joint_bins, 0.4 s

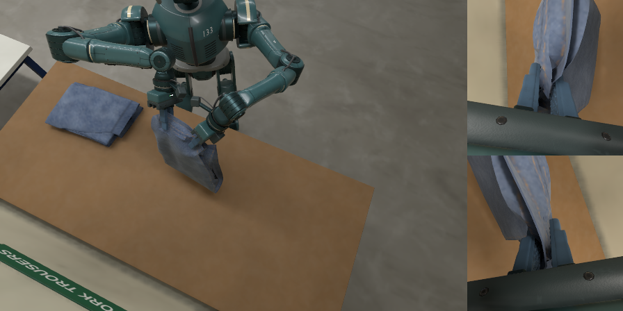R joints 131 29 -100 110 -94 88 27, 481 -98 409, 64 -13 -76, 57 -57 59, 13. L joints 104 21 -76 71 -69 75 -87, 556 -11 409, 16 -61 -77, -58 57 -58, 13. Torso joints 407. Base. Camera 867 84 1181, -32 3 -95, 10 100 0

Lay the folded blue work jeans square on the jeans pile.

129 123 127 121 133 137 141 14 126 113 132 100 136 141 98 15 128 128 128 128
